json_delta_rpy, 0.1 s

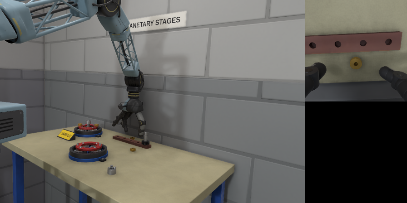R 856 -104 54, 2 0 -100, 43 90 1, 91, tips 0 -64 176, 30 125 157, 0 51 178, -30 125 157. Base. Camera -239 -569 348, 94 31 -11, 32 -95 5

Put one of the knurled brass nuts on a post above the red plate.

{"arm": {"position": {"x": 0.0, "y": -0.1, "z": -1.0}, "grip": 0.47, "thumb": {"thumb_x": 0.0, "thumb_y": 2.5, "thumb_z": 0.0}, "middle": {"middle_x": 0.0, "middle_y": -3.6, "middle_z": -5.2}}}
